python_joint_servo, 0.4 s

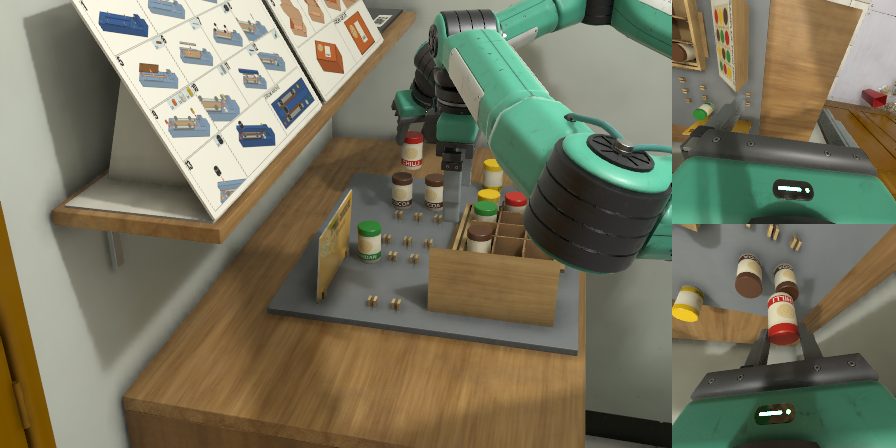R joints 109 42 -117 93 -108 84 -72, 698 -348 169, 30 -44 -85, 83 55 1, 42. L joints 107 39 -89 105 -74 98 -112, 542 154 280, 0 0 -100, 0 100 0, 110. Torso joints 640. Base. Camera 425 1140 723, 25 -86 -44, -96 -27 -2
right.servo_j([1.903, 0.729, -2.034, 1.621, -1.885, 1.470, -1.248])
right.gripper.move(0.042)
left.servo_j([1.862, 0.676, -1.545, 1.836, -1.299, 1.712, -1.959])
left.gripper.move(0.110)
torso.move(0.640)
base.move(0.000, 0.000, 0.000)

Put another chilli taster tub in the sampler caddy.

right.servo_j([1.914, 0.656, -1.990, 1.808, -1.795, 1.657, -0.890])
right.gripper.move(0.038)
